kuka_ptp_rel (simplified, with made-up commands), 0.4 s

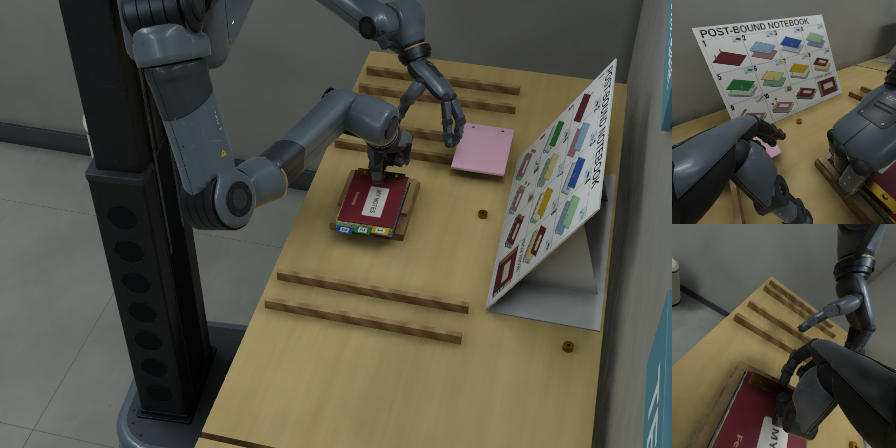R joints 14 28 -63 108 30 -55 -8, 360 54 46, -3 -4 -100, 26 96 -5, 4, tips 18 30 108, 25 56 109, 6 45 65, -13 42 58. L joints -9 47 -31 118 45 -42 27, 422 147 86, -18 -45 -88, -96 27 5, 96, tips 17 12 122, 29 -105 124, 6 -107 125, -18 -106 121. Torso joints 849. Base. Camera 551 -1443 1288, -14 73 -67, 98 17 -2

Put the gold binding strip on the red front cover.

R: PTP_REL {A1 -0.04, A2 -0.12, A3 -0.09, A4 -0.39, A5 -0.04, A6 0.30, A7 -0.12}
R: GRIP(0.0)
